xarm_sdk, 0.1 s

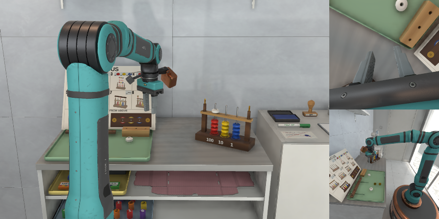R 659 33 144, 0 0 -100, 54 84 0, 36. Camera -658 -412 599, 91 27 -31, 28 -96 0
arm.set_servo_cartesian([659.2, 33.2, 144.4, -179.8, 0.2, 147.3])
arm.set_gripper_position(281)

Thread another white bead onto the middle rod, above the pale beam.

arm.set_servo_cartesian([645.7, 88.4, 104.3, -179.8, 0.1, 143.3])
